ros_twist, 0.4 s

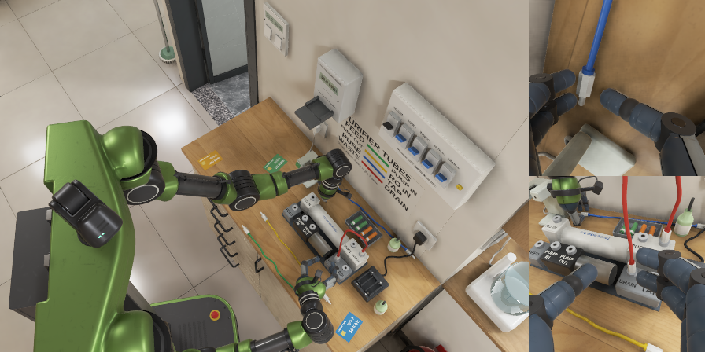R 563 40 1028, 56 71 -42, 78 -62 0, 34, tips 0 -26 145, 12 25 147, -12 25 146. L 674 359 873, 21 28 -94, -63 -69 -35, 22, tips 0 -5 138, 12 -45 147, -12 -44 146. Base. Camera 317 -433 2511, 7 48 -87, 99 -16 -1

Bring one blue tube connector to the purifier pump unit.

right_twist: {linear: {x: 0.000, y: 0.000, z: 0.000}, angular: {x: 0.00, y: 0.00, z: 0.00}}
right_gripper: {position: 0.035}
right_thumb: {thumb_x: 0.000, thumb_y: 0.000, thumb_z: 0.000}
right_index: {index_x: 0.000, index_y: 0.000, index_z: 0.000}
right_middle: {middle_x: 0.000, middle_y: 0.000, middle_z: 0.000}
left_twist: {linear: {x: 0.034, y: 0.019, z: 0.031}, angular: {x: -0.12, y: 0.06, z: -0.32}}
left_gripper: {position: 0.022}
left_thumb: {thumb_x: 0.000, thumb_y: 0.000, thumb_z: 0.000}
left_index: {index_x: 0.000, index_y: 0.000, index_z: 0.000}
left_middle: {middle_x: 0.000, middle_y: 0.000, middle_z: 0.000}
cmd_vel: {linear: {x: 0.000, y: 0.000}, angular: {z: 0.000}}
